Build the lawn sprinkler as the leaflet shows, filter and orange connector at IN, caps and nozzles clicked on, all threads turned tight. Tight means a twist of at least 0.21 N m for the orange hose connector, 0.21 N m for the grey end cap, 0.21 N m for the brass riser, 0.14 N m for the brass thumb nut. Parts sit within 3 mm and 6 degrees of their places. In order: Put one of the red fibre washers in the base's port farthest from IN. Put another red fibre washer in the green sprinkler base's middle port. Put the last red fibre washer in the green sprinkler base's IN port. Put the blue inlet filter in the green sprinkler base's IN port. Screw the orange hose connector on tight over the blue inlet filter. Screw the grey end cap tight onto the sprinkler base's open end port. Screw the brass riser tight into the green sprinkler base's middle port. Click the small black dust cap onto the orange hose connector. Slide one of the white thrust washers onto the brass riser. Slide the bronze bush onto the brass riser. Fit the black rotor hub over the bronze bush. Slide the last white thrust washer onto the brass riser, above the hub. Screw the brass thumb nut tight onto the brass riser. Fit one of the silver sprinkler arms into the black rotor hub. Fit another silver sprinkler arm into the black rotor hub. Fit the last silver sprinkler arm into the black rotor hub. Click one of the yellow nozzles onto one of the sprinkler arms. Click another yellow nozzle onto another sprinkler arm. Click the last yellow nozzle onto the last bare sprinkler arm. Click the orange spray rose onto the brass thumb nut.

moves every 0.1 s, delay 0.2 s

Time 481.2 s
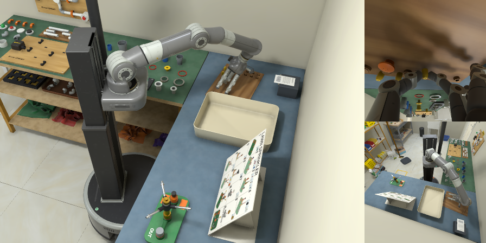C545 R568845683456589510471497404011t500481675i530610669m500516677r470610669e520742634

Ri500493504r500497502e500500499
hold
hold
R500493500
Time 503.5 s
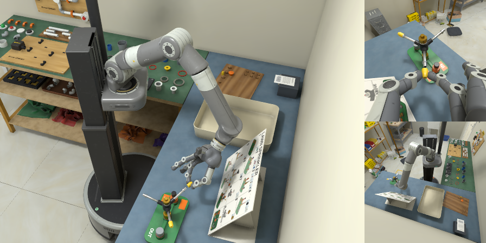C545 R512817476444568452444512582010t500482675i530598676m500515677r470595676e497699552

R495502495
R497501498
hold
hold
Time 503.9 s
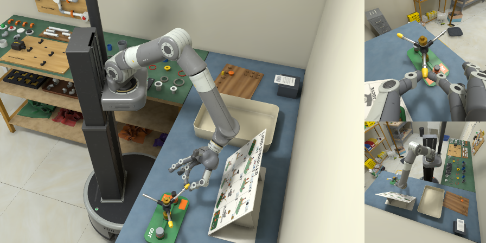C545 R510818474445568452443512581010t500482675i530598676m500515677r470595676e496699551

R498501498
R497502497
R495502496
R495502496
R495502496
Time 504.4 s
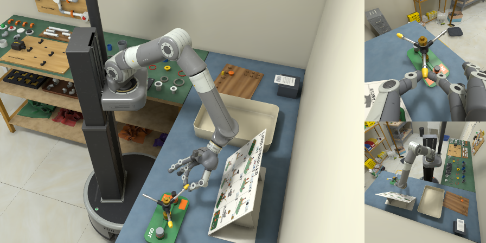C545 R509819474445568452443512581009t500482675i530598676m500515677r470595676e496699550

R494502496
R495502496
hold
hold
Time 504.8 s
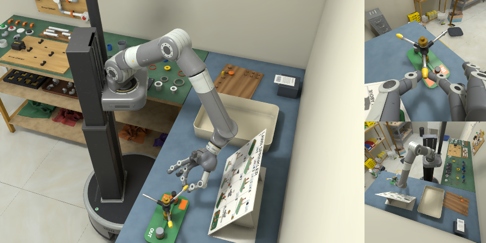C545 R508819473445568452443512581010t500482675i530598676m500515677r470595676e496699550

hold
R499500500
R501499501
hold
hold
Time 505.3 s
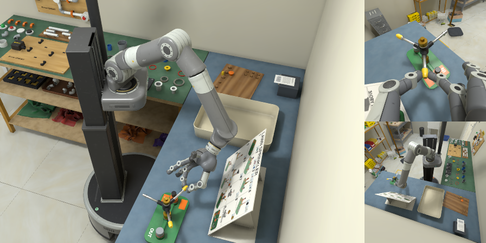C545 R508819473445568452443512581010t500482675i530598676m500515677r470595676e496699550

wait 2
Rt500516493m500475489
Rt500506498m500491497
Rt500499500m500501500
Rt500498500m500502500
Rt500497500m500502500
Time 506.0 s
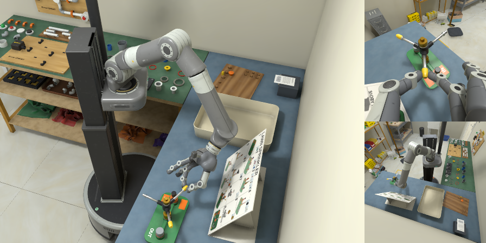C545 R508819473445568452443512581010t500482675i530598676m500515678r470595676e496699550

Rt500496500m500503500
Rt500493500i500513492m500506499r500514493
Rt500495501i500516490m500506500r500520489
Ri500516490m500504500r500522486
Ri500516489r500515489
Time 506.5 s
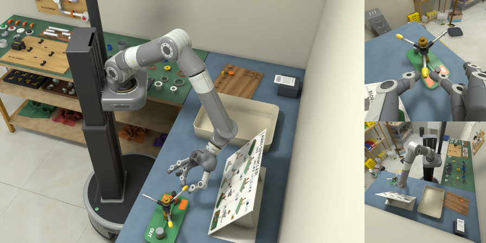C545 R508819473445568452443512581024t500475675i530606671m500522678r470606671e496699550

Ri500512491r500511491
R500499500i500509493r500507494
R500498501i500504496r500505496
R503494503
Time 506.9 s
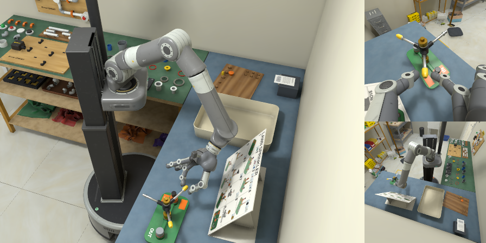C545 R508819473445568452443512581027t500473676i530622660m500524678r470621660e496699550

R507488508501500499500
R514481523505499498500
R518476538509497496500t500501500m500499500
R519478548512497495500t500504499i500499501m500495499r500498502
